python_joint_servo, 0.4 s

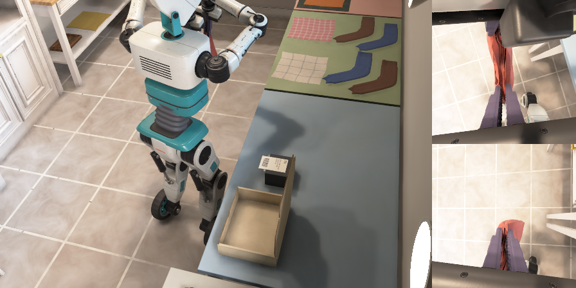R joints 98 5 -76 89 -89 91 77, 434 98 301, 14 23 -96, 16 -97 -21, 9. L joints 115 29 -84 128 -71 94 -72, 310 82 301, 17 3 -98, 14 -99 0, 8. Torso joints 377. Base. Camera -1166 -1145 1452, 57 44 -69, 56 -82 -7
right.servo_j([1.713, 0.087, -1.324, 1.545, -1.553, 1.587, 1.336])
right.gripper.move(0.009)
left.servo_j([2.009, 0.500, -1.458, 2.232, -1.234, 1.640, -1.251])
left.gripper.move(0.008)
torso.move(0.377)
base.move(0.000, 0.000, 0.000)

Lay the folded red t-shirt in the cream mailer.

right.servo_j([1.712, 0.091, -1.323, 1.551, -1.554, 1.585, 1.332])
right.gripper.move(0.005)
left.servo_j([2.010, 0.497, -1.458, 2.230, -1.233, 1.641, -1.247])
left.gripper.move(0.005)
base.move(-0.045, -0.005, 0.208)
